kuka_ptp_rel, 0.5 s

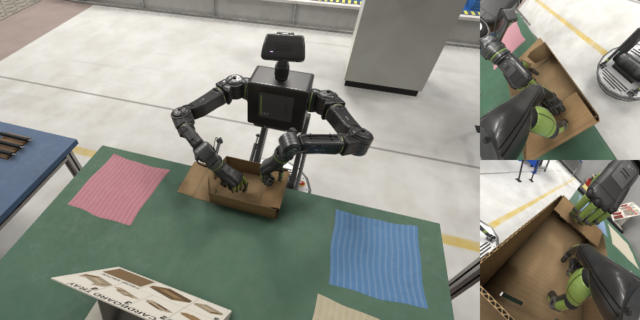R joints 85 32 -77 81 109 -72 -44, 513 -66 13, 1 0 -100, 0 100 0, 44, tips 15 8 119, 15 89 121, 6 44 74, -10 40 66, -22 39 59. L joints 99 31 -81 88 108 -88 -31, 466 96 80, 0 32 -95, 1 95 32, 15, tips 15 -31 124, 21 -61 125, 4 -62 125, -13 -62 122, -28 -64 109. Torso joints 237. Base. Camera 1233 220 1014, -64 -23 -73, -32 95 -2

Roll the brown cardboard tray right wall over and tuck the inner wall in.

R: PTP_REL {A1 0.02, A2 0.10, A3 0.03, A4 0.25, A5 -0.02, A6 0.01, A7 0.16}
R: GRIP(25.5)
R: SET_thumb({thumb_x -0.8, thumb_y 0.4, thumb_z -0.7})
R: SET_index({index_x -0.3, index_y -3.0, index_z -0.1})
L: PTP_REL {A1 0.08, A2 0.22, A3 0.24, A4 -1.34, A5 0.10, A6 -0.74, A7 -1.39}
L: GRIP(69.0)
L: SET_thumb({thumb_x -1.1, thumb_y 17.4, thumb_z 0.2})
L: SET_index({index_x 0.3, index_y -20.1, index_z -0.7})
L: SET_middle({middle_x 0.1, middle_y -21.9, middle_z -0.2})
L: SET_ring({ring_x 0.1, ring_y -16.7, ring_z 0.3})
L: SET_little({little_x 0.0, little_y -17.5, little_z -0.4})
